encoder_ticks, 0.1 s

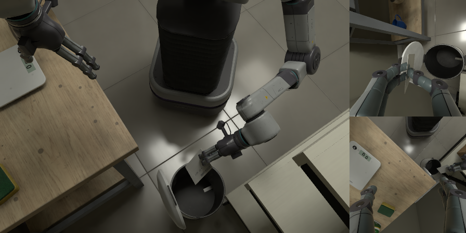R joints 159 39 -121 74 -55 104 119, 611 -240 1118, 0 0 -100, 0 100 0, 126, tips 0 -75 146, 12 74 147, -12 74 147. L joints 37 28 -25 115 52 -75 -16, 660 126 709, 36 -58 -73, -44 58 -68, 0, tips 0 6 143, 12 -4 146, -12 -4 146. Torso joints 105. Camera 879 70 1654, -35 -7 -94, -20 98 0
3855,2486,673,2891,1418,3227,3405,126,0,-75,146,12,74,147,-12,74,147,2467,2369,1763,3353,2638,1196,1860,0,0,6,143,12,-4,146,-12,-4,146,105

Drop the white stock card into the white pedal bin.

3855,2486,673,2891,1418,3228,3405,126,0,-75,146,12,74,147,-12,74,147,2436,2370,1747,3301,2604,1250,1829,0,0,-15,130,12,20,131,-12,19,132,105
